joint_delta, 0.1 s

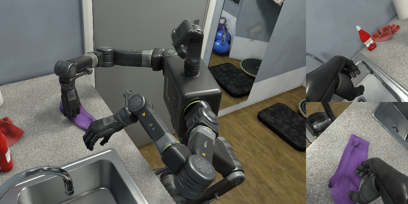R joints 87 24 -68 80 84 -103 -53, 517 -131 957, 15 -50 -85, -26 81 -52, 46, tips 15 16 124, 21 78 125, 4 77 125, -13 77 121, -28 78 109. L joints 124 63 -96 136 64 -82 78, 435 217 1079, 25 1 -97, -97 -5 -25, 29, tips 15 -25 124, 21 -69 125, 4 -69 125, -13 -70 121, -28 -72 110. Torso joints 252. Base. Camera 483 992 1920, -23 -74 -64, -97 23 9

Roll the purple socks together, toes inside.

R484537567507557529506498t500501500i500499500m500500500r500500500l500501500 L500499500500500499501501t500500500i500500500m500500500r500500500l500500500 B500500500
